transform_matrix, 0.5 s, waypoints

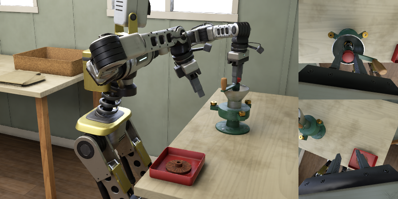R 379 -142 1064, 37 21 -91, 50 -86 0, 46. L 465 198 1029, 0 0 -100, -28 -96 0, 35. Base. Camera 638 -1287 1425, -34 88 -32, 93 36 0
right matrix: 0.782 0.505 0.365 0.379 0.457 -0.863 0.215 -0.142 0.424 -0.001 -0.906 1.064; gripper: 0.046
left matrix: 0.960 -0.278 0.001 0.465 -0.278 -0.960 -0.002 0.198 0.001 0.001 -1.000 1.029; gripper: 0.035
base: 0.000 0.000 0.000

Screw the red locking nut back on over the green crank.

right matrix: 0.774 0.512 0.372 0.378 0.463 -0.859 0.218 -0.142 0.431 0.003 -0.902 1.064
left matrix: 0.997 -0.072 0.000 0.465 -0.072 -0.997 -0.001 0.198 0.000 0.001 -1.000 1.028; gripper: 0.050
